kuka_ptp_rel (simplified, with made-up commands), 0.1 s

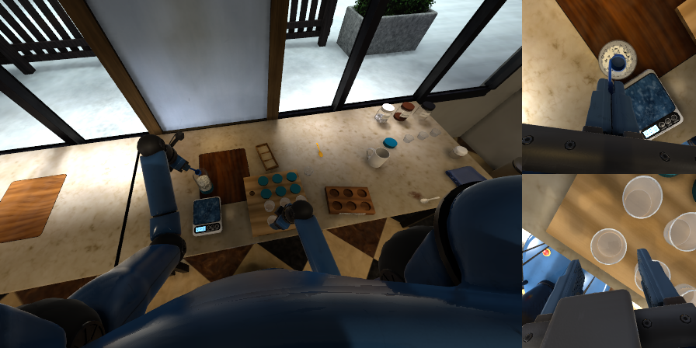R joints -6 -20 115 12 -80 -39, 365 -137 104, 24 24 -94, 71 -71 0, 66. L joints 5 22 95 10 -101 133, 613 221 257, 29 -15 -95, -70 -70 -10, 6. Torso joints 770. Base. Head -10 57. Camera 98 -13 922, 53 -10 -84, -18 -98 0

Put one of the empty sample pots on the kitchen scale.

R: PTP_REL {A1 -0.20, A2 0.12, A3 -0.74, A4 -0.01, A5 0.65, A6 0.06}
L: PTP_REL {A1 -0.07, A2 -0.05, A3 0.09, A4 -0.04, A5 -0.02, A6 0.06}
L: GRIP(0.0)
